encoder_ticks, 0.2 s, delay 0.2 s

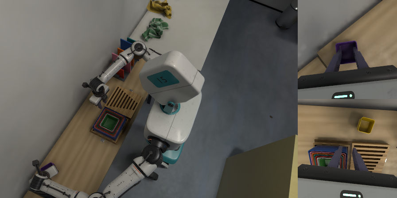R joints 102 6 -104 80 104 -80 78, 467 24 974, -1 0 -100, -12 -99 0, 37. L joints 73 66 -82 63 99 -65 -37, 561 502 893, 29 -18 -94, -52 -86 0, 42. Torso joints 399. Base. Camera 94 427 2172, 9 -43 -90, -91 -39 10
3204,2111,866,2954,3235,1141,2936,37,2884,2795,1120,2770,3174,1310,1624,42,399,0,0,2048

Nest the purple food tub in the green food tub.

3174,2154,844,2825,3229,1134,2815,37,2883,2794,1120,2769,3174,1313,1623,50,400,0,0,2048
